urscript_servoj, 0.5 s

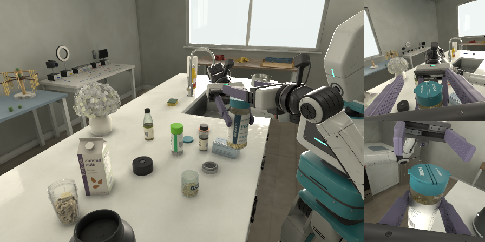R joints 77 45 -34 102 -60 75 -22, 443 -66 370, 10 92 -37, 99 -11 0, 62. L joints 91 30 -46 96 -63 53 -14, 445 -64 478, 9 -99 -12, -100 -9 0, 98. Torso joints 373. Base. Camera 818 550 686, -26 -87 -41, -96 30 -1
servoj([1.3405, 0.7894, -0.6014, 1.7805, -1.0481, 1.3012, -0.3910]) # right
rq_move(131) # right
servoj([1.5846, 0.5269, -0.8076, 1.6764, -1.1073, 0.9217, -0.2470]) # left
rq_move(60) # left
set_torso([0.373])
set_base([0.000, 0.000, 0.0000])

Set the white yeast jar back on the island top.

servoj([1.2872, 0.7479, -0.6518, 1.5338, -1.1615, 1.2782, -0.5729]) # right
rq_move(150) # right
servoj([1.5842, 0.5279, -0.8072, 1.6774, -1.1068, 0.9215, -0.2467]) # left
set_base([0.000, 0.000, -0.0003])
